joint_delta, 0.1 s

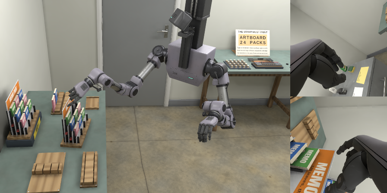R joints 51 9 78 -4 -65 -51, 745 -418 285, 45 -65 -61, 86 51 10, 56, tips 14 -2 124, 25 95 125, 5 43 74, -11 40 66, -27 37 59. L joints 9 26 131 11 -69 0, 539 355 228, 55 21 -80, -83 24 -51, 14, tips 15 -32 124, 22 -62 125, 5 -61 125, -12 -62 122, -31 -63 110. Torso joints 397. Base. Camera 1784 710 1189, -75 -44 -50, -54 84 6

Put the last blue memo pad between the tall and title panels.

R508586516623467455500t500500500i500500500m500500500r500500500l500500500 L500499500499499500501t500500500i500499500r500500500l500500500
